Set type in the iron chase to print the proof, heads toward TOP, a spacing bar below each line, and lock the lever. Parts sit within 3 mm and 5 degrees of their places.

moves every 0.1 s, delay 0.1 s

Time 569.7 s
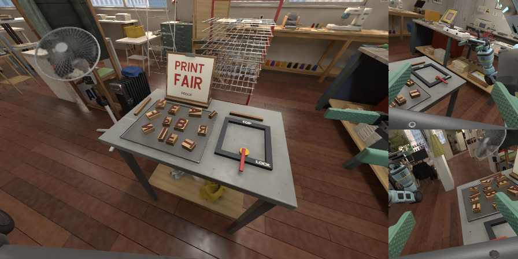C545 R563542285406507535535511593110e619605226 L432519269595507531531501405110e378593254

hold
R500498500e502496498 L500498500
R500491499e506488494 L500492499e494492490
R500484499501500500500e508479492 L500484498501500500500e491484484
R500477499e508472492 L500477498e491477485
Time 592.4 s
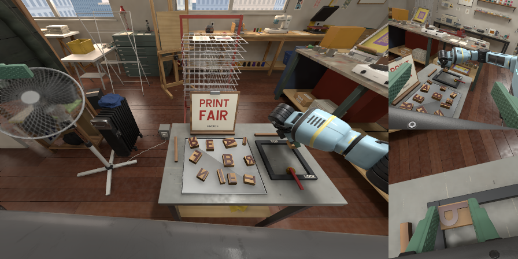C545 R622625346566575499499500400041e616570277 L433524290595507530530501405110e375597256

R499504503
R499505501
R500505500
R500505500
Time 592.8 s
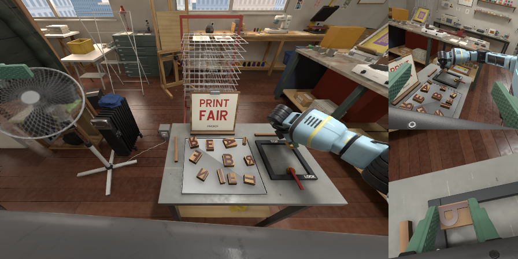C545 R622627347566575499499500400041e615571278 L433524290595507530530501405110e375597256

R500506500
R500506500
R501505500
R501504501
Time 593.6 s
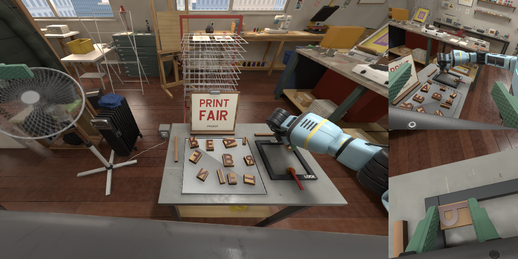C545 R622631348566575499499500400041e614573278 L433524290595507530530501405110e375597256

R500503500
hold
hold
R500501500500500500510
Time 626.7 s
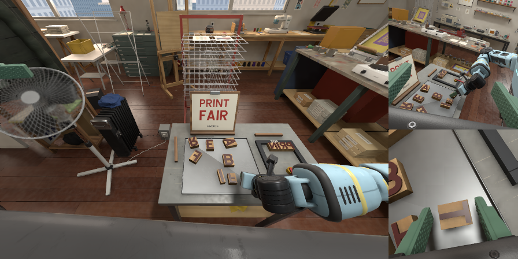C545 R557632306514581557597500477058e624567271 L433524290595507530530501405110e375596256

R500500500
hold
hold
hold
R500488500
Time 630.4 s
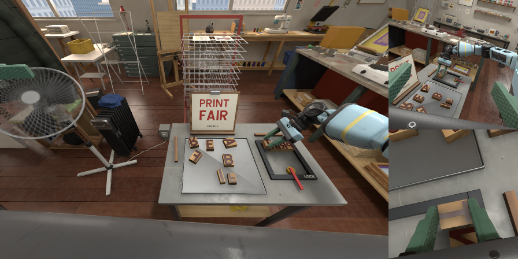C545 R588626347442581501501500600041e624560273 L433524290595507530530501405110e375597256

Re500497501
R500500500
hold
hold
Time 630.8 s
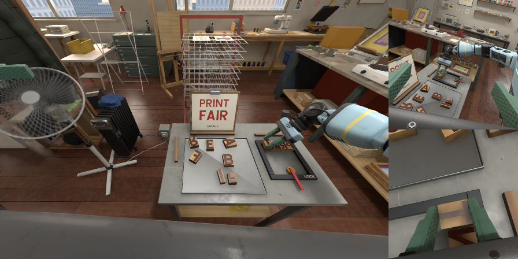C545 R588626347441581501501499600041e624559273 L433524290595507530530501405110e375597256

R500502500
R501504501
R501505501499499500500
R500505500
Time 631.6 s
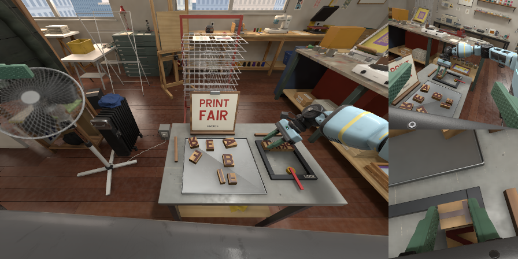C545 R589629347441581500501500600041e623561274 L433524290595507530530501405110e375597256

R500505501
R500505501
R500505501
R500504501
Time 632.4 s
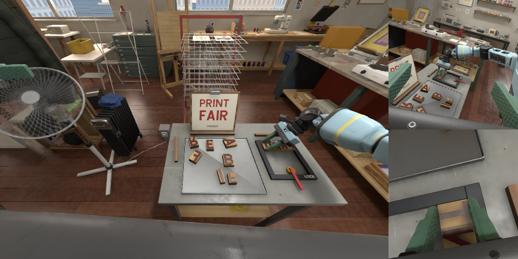C545 R589633348441581500501500600041e621563275 L433524290595507530530501405110e375597256

hold
R500501500500500500510
R500501500500500500505
hold
hold
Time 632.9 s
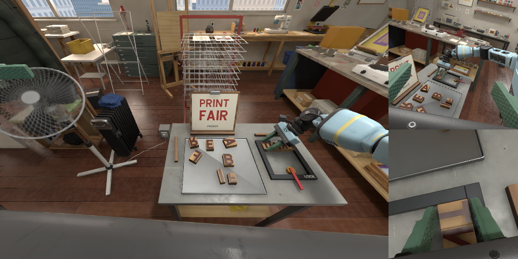C545 R589633348441581501501500600046e621563275 L433524290595507530530501405110e375597256

R500494500
R500483500
R501478501500504500500
R504481503500511500500
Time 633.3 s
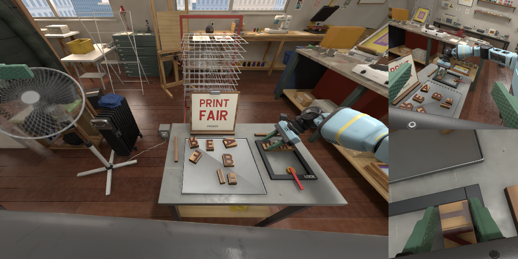C545 R589630348441581500501500600046e622561274 L433524290595507530530501405110e375597256

R506488504500516500485
R506492504500519501500
R505495504500519501500
R506496505500519500500
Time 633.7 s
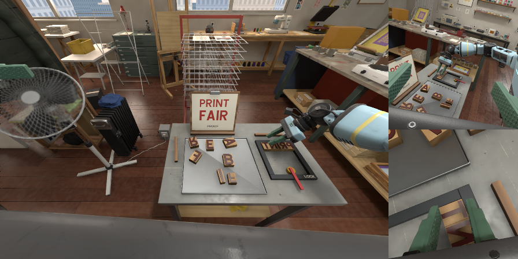C545 R591624349442581513522500598031e628558268 L433524290595507530530501405110e375597256

R506496505500519500500e510490487
R506497505500519500500
R506498504500519500500
R506498504501519500500
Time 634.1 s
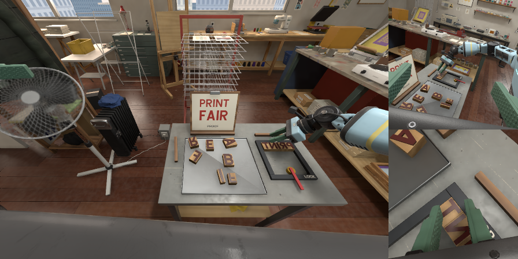C545 R593622351448581528548500588031e632554263 L433524290595507530530501405110e375597256

R506498505501519500500
R505498504500519500500
R506498505500519500500
R506499505500519500500
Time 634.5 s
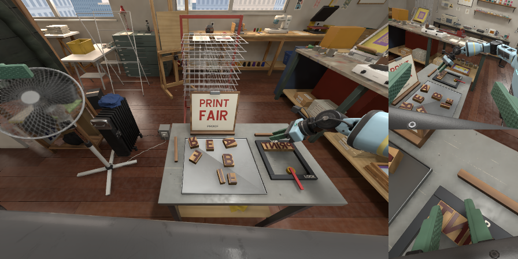C545 R596621353458580542571500570031e634551259 L433524290595507530530501405110e375597256

R506499504500520500500
R506499504501520500500
R506499504501519500500
R505499505500519500500e498495503
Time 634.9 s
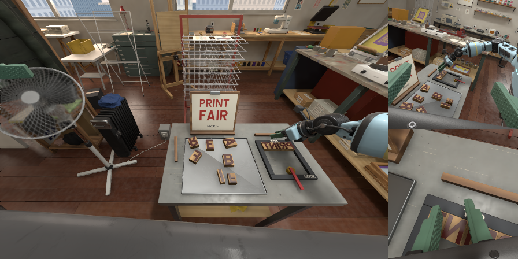C545 R598621355472580553588500547031e635547258 L433524290595507530530501405110e375597256

R506499505500520500500
R506500505500520500500
R506500505500519500500
R505500505500519500500
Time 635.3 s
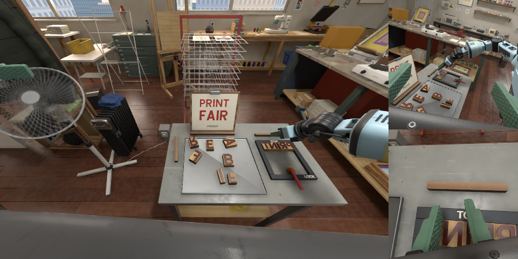C545 R601620357487580559598500521031e634545259 L433524290595507530530501405110e375597256

R506500504501520500500
R506500504501520500500
R506500504500520500500
R506500505500520500500
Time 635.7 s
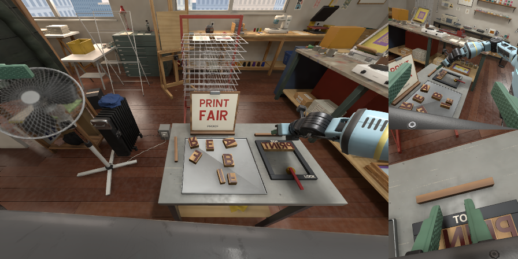C545 R603620359504579561600500493031e633547262 L433524290595507530530501405110e375597256

R505500504500519500500e490499514
R505500504500519499500
R506500505501519499500
R506502504500519500500
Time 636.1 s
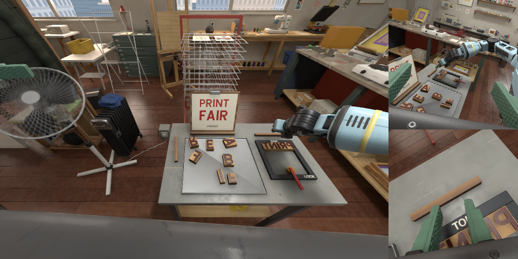C545 R606620361524579556592500461031e627547269 L433524290595507530530501405110e375597257

R506501504500519500500
R505501504500519499500
R505501505500519499500
R505501505500519500500
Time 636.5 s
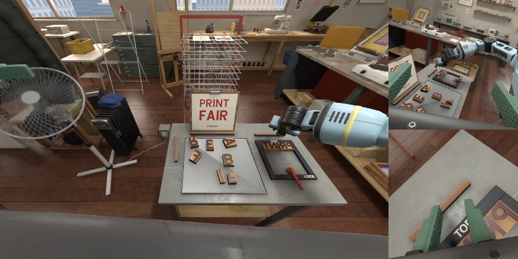C545 R608621363537579549580500440031e623549274 L433524290595507530530501405110e375597257

R506501504500519500500e483501517
R506501504501519499500
R505501504501519499500
R505502504500520499500
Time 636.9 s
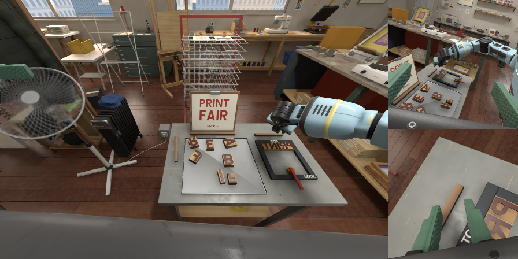C545 R610621364550578537560500420031e616549281 L433524290595507530530501405110e375597256

R506502504500520499500
R505503504500519500500
R505503504500519500500
R505505504500519499500
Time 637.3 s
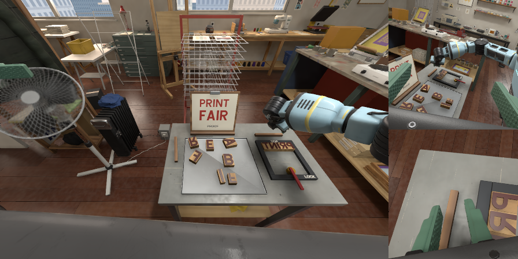C545 R613622366559578521534500406031e607553287 L433524290595507530530501405110e375596256

R505505504500517499500
R504506504500515499500
R503504503500511500500
R501502501500505500500
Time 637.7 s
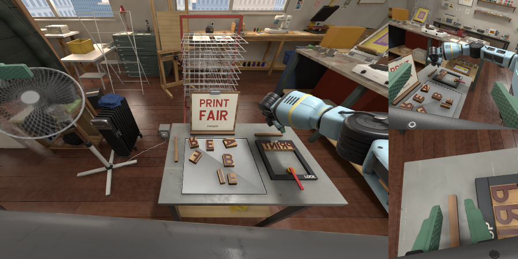C545 R615624368563578505509500400031e596558293 L433524290595507530530501405110e375596256

hold
hold
hold
R501505501500502500500
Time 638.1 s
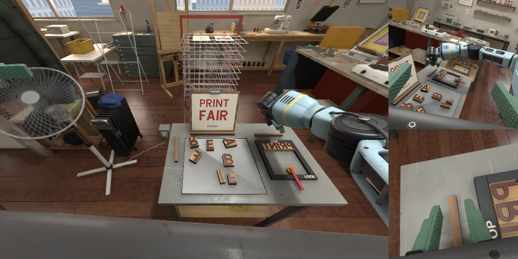C545 R615625368563578503504500400031e593560294 L433524290595507530530501405110e375596256

R502508501500504500500
R501506500500503500500
R500501500
hold
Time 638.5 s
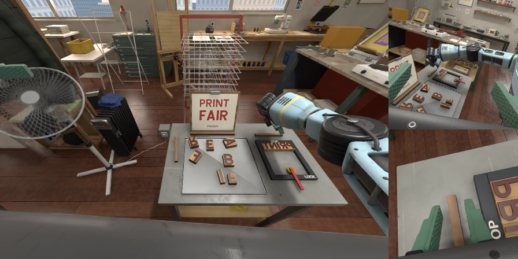C545 R616627368563578500500500400031e590562295 L433524290595507530530501405110e375597256

hold
R500506501
R500512502
R500516502
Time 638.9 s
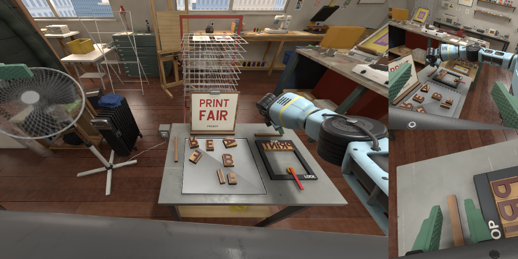C545 R616628369563578500500500400031e589563295 L433524290595507530530501405110e375596256

R500515502500501500500
R500513500
R499508500
R500504500
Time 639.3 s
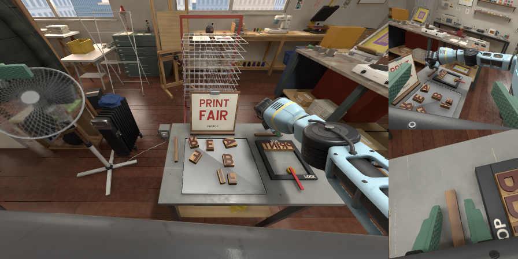C545 R616634369563578499499500400031e582568296 L433524290595507530530501405110e375597256

hold
hold
R500499500500500500476
hold
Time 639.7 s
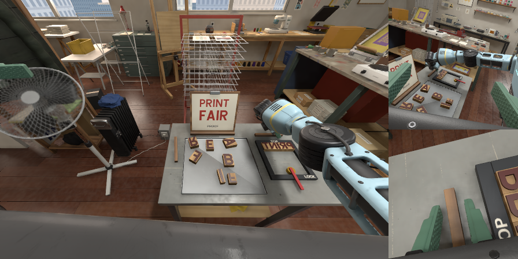C545 R616635369563578499499500400031e581569296 L433524290595507530530501405110e375596256

hold
hold
hold
hold
R500489501
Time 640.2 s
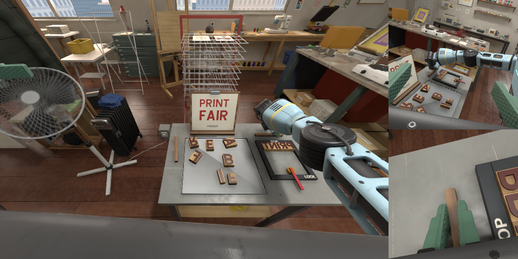C545 R616635369563578499499500400014e582569296 L433524290595507530530501405110e375597256

R500478500
R501469494
R501468485500500500500
R502473476
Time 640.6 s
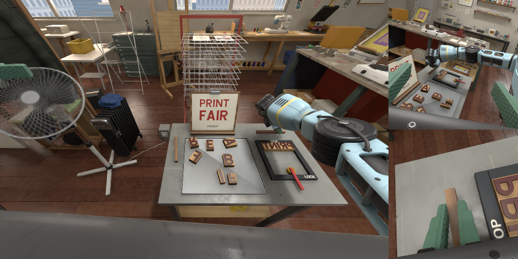C545 R616627368563578500500500400014e589562295 L433524290595507530530501405110e375596256

R501484467
R501493460e541482477
R502499454e539485474
R502504450
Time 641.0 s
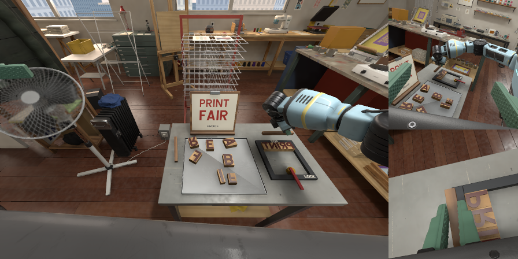C545 R616619355563578501500501400014e608552287 L433524290595507530530501405110e375597256

R502511455
R501518466
R501520481
R500518493
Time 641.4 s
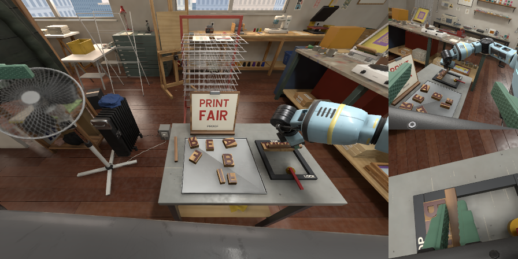C545 R617623337563578500500501400014e620551277 L433524290595507530530501405110e375597257

R500510499
R499504500
hold
R500500500
